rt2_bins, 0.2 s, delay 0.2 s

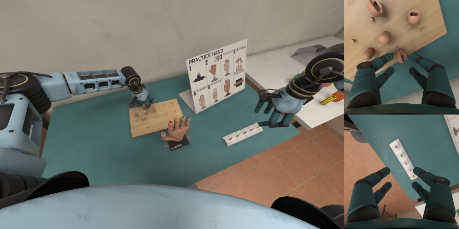R 390 -318 201, 0 0 -100, 100 -4 0, 45, tips 19 -31 131, 19 31 131, -19 31 131, -19 -31 131. L 540 212 36, 17 -4 -98, 26 97 0, 33, tips 19 25 131, 19 -24 131, -19 -24 131, -19 24 131. Base. Camera 124 7 568, 55 6 -83, 10 -99 0

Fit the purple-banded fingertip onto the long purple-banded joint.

0 128 128 128 128 128 128 151 128 128 128 128 128 128 128 128 128 128 128 128 128 128 127 128 128 128 203 128 124 128 128 132 128 128 132 128 128 124 128 128 128 128
